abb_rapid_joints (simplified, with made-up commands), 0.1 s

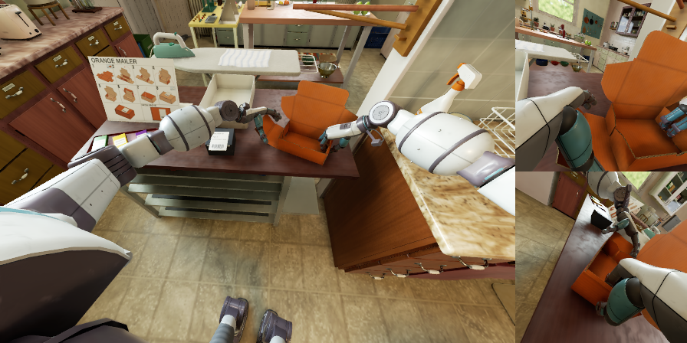R joints 89 40 -80 79 100 -54 -55, 790 -127 34, 8 -2 -100, 13 99 -1, 3, tips 22 54 150, 29 77 154, 5 77 153. L joints 64 44 -51 85 86 -36 27, 817 150 56, -6 -73 -68, -100 8 0, 119, tips 22 32 141, 29 -148 142, 6 -149 143. Torso joints 489. Base. Head 18 55. Camera 179 22 623, 55 18 -82, 31 -95 0
T_ROB_R: MoveAbsJ [89.2,39.6,-80.3,79.4,99.8,-54.4,-55.1], v10, fine, tool0;
T_ROB_R: g_MoveTo 2.9;
T_ROB_R: Set_thumb [21.6,53.9,149.7];
T_ROB_R: Set_index [28.7,77.3,154.0];
T_ROB_R: Set_middle [4.9,77.2,153.3];
T_ROB_L: MoveAbsJ [64.2,44.3,-51.4,84.7,86.2,-35.9,26.6], v10, fine, tool0;
T_ROB_L: g_MoveTo 119.0;
T_ROB_L: Set_thumb [21.7,32.0,141.0];
T_ROB_L: Set_index [29.5,-148.3,141.7];
T_ROB_L: Set_middle [6.0,-148.6,142.8];
Set_torso [488.9];
Set_base [0.0,0.0,0.0];
Set_head [18.1,54.9];

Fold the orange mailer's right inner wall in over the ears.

T_ROB_R: MoveAbsJ [89.0,39.6,-80.2,79.4,99.9,-54.3,-55.2], v10, fine, tool0;
T_ROB_R: g_MoveTo 0.0;
T_ROB_R: Set_thumb [24.6,66.9,144.7];
T_ROB_R: Set_index [29.7,58.3,146.0];
T_ROB_R: Set_middle [5.9,66.2,148.3];
T_ROB_L: MoveAbsJ [65.3,44.9,-51.2,85.0,88.6,-39.0,22.4], v50, fine, tool0;
T_ROB_L: Set_thumb [21.7,28.0,143.0];
T_ROB_L: Set_index [29.5,-143.3,145.7];
T_ROB_L: Set_middle [6.0,-144.6,145.8];
